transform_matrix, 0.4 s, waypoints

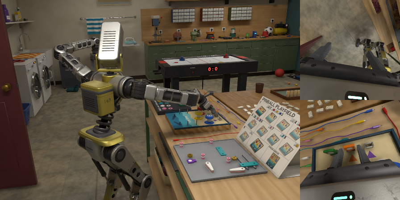R 649 -367 75, 54 -46 -70, -66 -75 -1, 43. L 294 448 359, 0 0 -100, 0 -100 0, 110. Base. Camera -912 -1145 748, 71 63 -32, 65 -76 -3
right matrix: 0.526 -0.657 0.540 0.649 -0.469 -0.754 -0.461 -0.367 0.709 -0.010 -0.705 0.075; gripper: 0.043
left matrix: 1.000 0.000 0.000 0.294 0.000 -1.000 0.000 0.448 0.000 0.000 -1.000 0.359; gripper: 0.110
base: 0.000 0.000 0.000

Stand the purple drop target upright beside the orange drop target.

right matrix: 0.547 -0.651 0.526 0.632 -0.477 -0.759 -0.443 -0.373 0.688 -0.008 -0.726 0.116
left matrix: 1.000 0.000 0.000 0.294 0.000 -1.000 0.001 0.448 0.000 -0.001 -1.000 0.359
